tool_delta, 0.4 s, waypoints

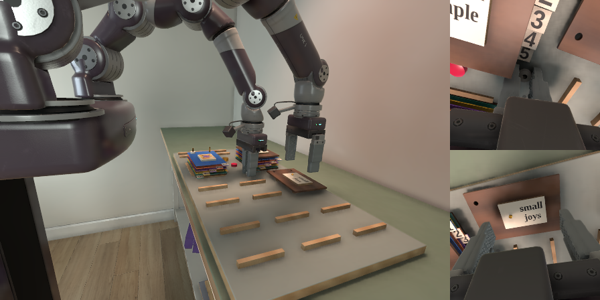R 211 173 541, 1 100 0, 29 0 -96, 90. L 81 231 612, -1 100 1, 45 1 -89, 17. Base. Camera 261, 1 26 97, 100 -3 0

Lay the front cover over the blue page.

R500500500500499499500 L500498452499500501497 B500500500
